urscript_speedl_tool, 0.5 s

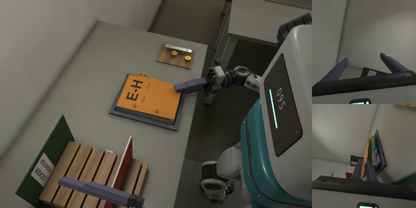R 124 684 562, -96 5 -28, 2 100 9, 17. L -136 438 67, -95 4 29, 25 -44 86, 128. Base. Camera 735, 5 81 58, 100 -6 0

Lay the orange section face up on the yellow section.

speedl(in_tool([0.003, -0.006, -0.070, 0.00, -0.03, -0.02]), a=5) # right
rq_move(222) # right
speedl(in_tool([0.000, 0.000, 0.000, 0.00, 0.00, 0.00]), a=5) # left
rq_move(0) # left
set_base([0.000, 0.000, 0.000])
